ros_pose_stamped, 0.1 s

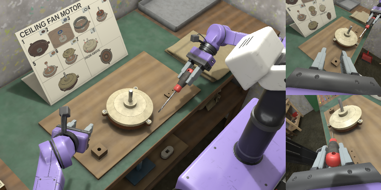R 419 -321 947, 1 84 -54, 96 -16 -23, 33. L 482 132 1027, 40 -73 -56, -88 -48 1, 42. Base. Camera -27 532 1924, 39 -53 -75, -74 -66 8
right_pose: {position: {x: 0.4191, y: -0.3212, z: 0.9472}, orientation: {x: -0.704, y: -0.526, z: -0.289, w: 0.380}}
right_gripper: {position: 0.0331}
left_pose: {position: {x: 0.4821, y: 0.1322, z: 1.0268}, orientation: {x: 0.761, y: -0.448, z: 0.402, w: 0.242}}
left_gripper: {position: 0.0417}
base: {forward: 0.0000, left: 0.0000, turn_left: 0.000}

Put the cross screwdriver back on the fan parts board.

right_pose: {position: {x: 0.4200, y: -0.3445, z: 0.8955}, orientation: {x: -0.623, y: -0.564, z: -0.376, w: 0.390}}
right_gripper: {position: 0.0000}
left_pose: {position: {x: 0.4824, y: 0.1325, z: 1.0265}, orientation: {x: 0.761, y: -0.447, z: 0.402, w: 0.242}}
